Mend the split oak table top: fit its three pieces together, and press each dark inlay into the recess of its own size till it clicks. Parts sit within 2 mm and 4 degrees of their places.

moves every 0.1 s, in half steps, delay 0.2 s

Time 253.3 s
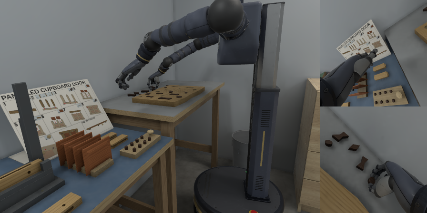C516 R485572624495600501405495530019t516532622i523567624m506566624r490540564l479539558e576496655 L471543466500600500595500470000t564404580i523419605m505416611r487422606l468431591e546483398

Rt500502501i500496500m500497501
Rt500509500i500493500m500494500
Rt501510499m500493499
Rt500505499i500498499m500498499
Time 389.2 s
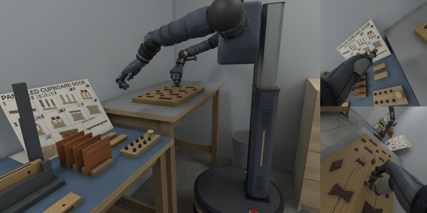C516 R530561596496600495446493416010t515534624i524560625m507560625r490542556l478542551e606494663 L471543466500600500595500470000t564404580i523419605m505416611r487422606l468431591e546482398

hold
hold
R500510500
R498518501
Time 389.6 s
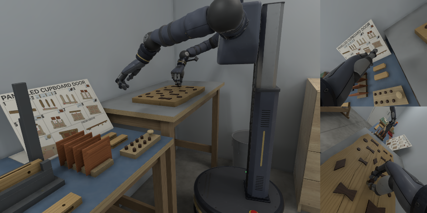C516 R531562596496600494446493416010t515534624i524560625m507560625r490542556l478542551e607494664 L470543466500600500595500470000t564404580i523419605m505416611r487422606l468431591e546482398

R497518499
R497512499
R500508500
hold
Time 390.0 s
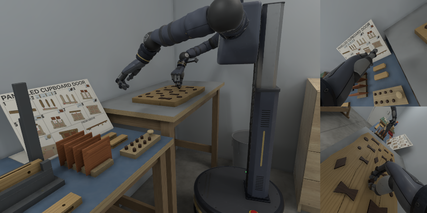C516 R531565596497600494446493416010t515534624i524560625m507560625r490542556l478542551e606495663 L470543466500600500595500470000t564404580i523419605m505416611r487422606l468431591e546482398

R502504499
R500506500
hold
hold
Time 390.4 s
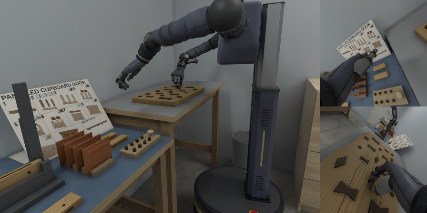C516 R531566596496600494446493416010t515534624i524560625m507560625r490542556l478542551e606496663 L471543466500600500595500470000t564404580i523419605m505416611r487422606l468431591e546482398

R500502500t500508498i500496499m499497499r500501499
R500500500t499506498i500497499m499498499r500501500
R500498500t499504499l501499501
Rt499503499i499498499m500499499r500500502l501499502
Rt500502500r500499503l501499502
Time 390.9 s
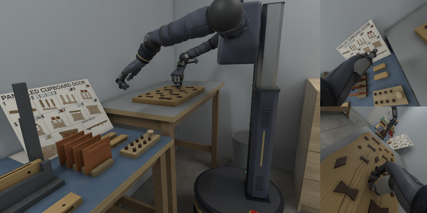C516 R531565596497600495446494416011t515534624i524560625m506560625r490543556l478542551e606496663 L471543466500600500595500470000t564404580i523419605m505416611r487422606l468431591e546482398

Rm500499500r500499503l500499502
Rt501502500i500499500
Rt500501499m500499500r500500499l500500499
Rt500500499i500501500m500501500
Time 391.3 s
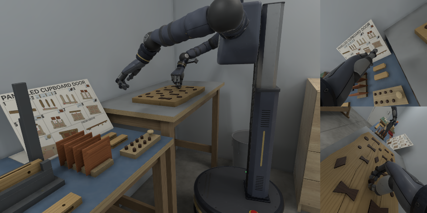C516 R531565596496600494446493416012t514533625i524560625m506560625r490542559l478540554e606496663 L471543466500600500595500470000t564404580i523419605m505416611r487422606l468431591e546482398

Rt500498500i500502500m500502500l500501499
Rt500497500i500504500m500504500r500501499
Rt500497500
Rt500497500i500503500r500500502l501499502
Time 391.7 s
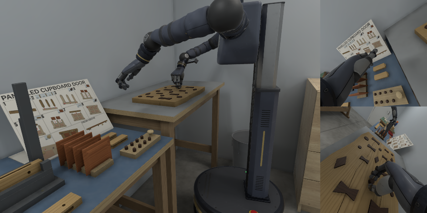C516 R531565596496600494446493416015t514531624i524562625m506562625r490542558l478541552e606496663 L471543466500600500595500470000t564404580i523419605m505416611r487422606l468431591e546482398

Rm500501500l501498503
Rt501499500r500497504l500499502
Rr500498504l500500502
Rl500500502
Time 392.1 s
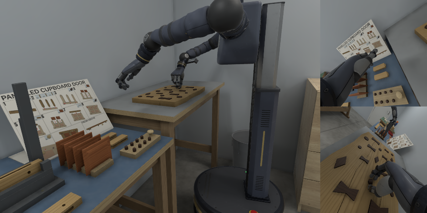C516 R531565596496600494446493416021t514528624i524565625m506565625r490542560l479540555e606496663 L471543466500600500595500470000t564404580i523419605m505416611r487422606l468431591e546482398

Rr500500502
Rr500500502l500500502
Rr500500502
Rr500500502l500500502
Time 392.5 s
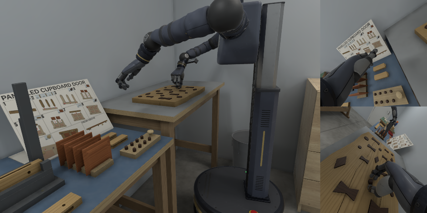C516 R531565596496600494446493416022t515528624i524565625m506565625r490540564l478540557e606496663 L471543466500600500595500470000t564404580i523419605m505416611r487422606l468431591e546482398

hold
hold
R500498500
R500492500
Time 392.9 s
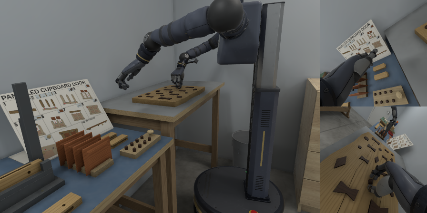C516 R531565596496600494446493416022t515528624i524565625m506565625r490540566l478540559e606496663 L471543466500600500595500470000t564404580i523419605m505416611r487422606l468431591e546482398

R500486500
R500484500
R500486500
hold
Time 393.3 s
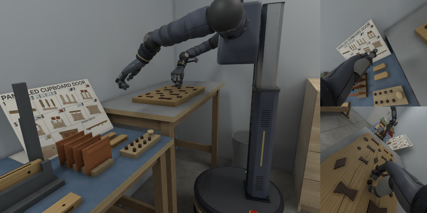C516 R531563596496600494446493416022t515528624i524565625m506565625r490540566l478540559e606495663 L471543466500600500595500470000t564404580i523419605m505416611r487422606l468431591e546482398

hold
hold
hold
R500496500
R500490500
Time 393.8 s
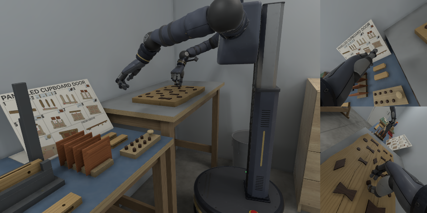C516 R531562596496600494446493416022t515528624i524565625m506565625r490540566l478540559e606495663 L470543466500600500595500470000t564404580i523419605m505416611r487422606l468431591e546482398

hold
hold
hold
hold
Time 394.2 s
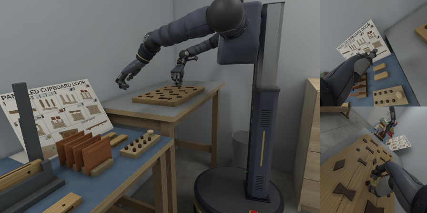C516 R531561596496600494446493416022t515528624i524565625m506565625r490540566l478540559e607494664 L471543466500600500595500470000t564404580i523419605m505416611r487422606l468431591e546482398

Ri500501500
Rt500494501i499508502m500496497
Rt500481503i497522503m499483482
Rt500468501i497533500m500480466
Rt500468497i493530496m501487461
Rt500478496m501496474
Rm500499488
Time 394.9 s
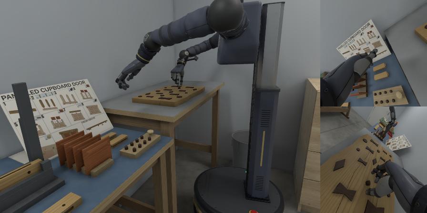C516 R531561596496600494446493416043t515509627i522588628m505548605r490540566l478540559e607494664 L471543466500600500595500470000t564404580i523419605m505416611r487422606l468431591e546482398

Ri498503499m500499494
Rm500500495
R500500500500498500500t500505501i499494501
R500500500500496500500t500512501i500489501
